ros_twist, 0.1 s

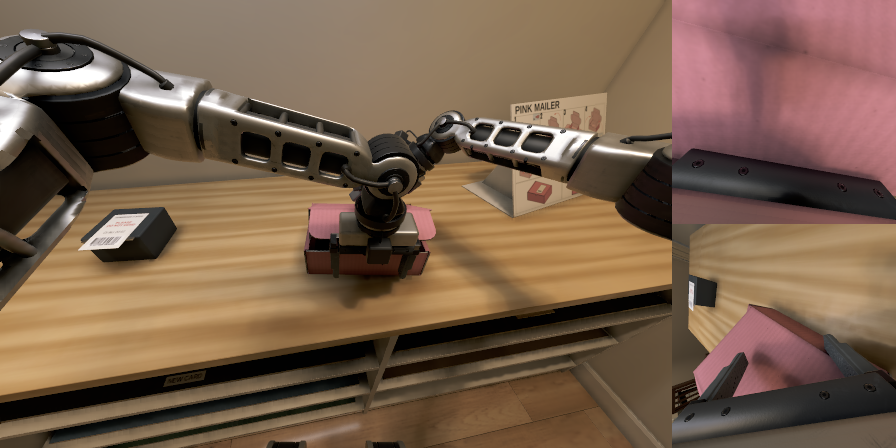R 570 -79 104, 2 67 -74, 54 -63 -55, 106. L 382 -61 75, 6 0 -100, -1 -100 0, 110. Base. Head 0 40. Camera 125 0 402, 76 0 -65, 0 -100 0

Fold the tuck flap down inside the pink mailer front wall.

right_twist: {linear: {x: 0.000, y: 0.000, z: 0.000}, angular: {x: 0.00, y: 0.00, z: 0.00}}
right_gripper: {position: 0.105}
left_twist: {linear: {x: 0.000, y: 0.000, z: 0.000}, angular: {x: 0.00, y: 0.00, z: 0.00}}
left_gripper: {position: 0.110}
cmd_vel: {linear: {x: 0.000, y: 0.000}, angular: {z: 0.00}}
head: {pan: 0.00, tilt: 0.00}
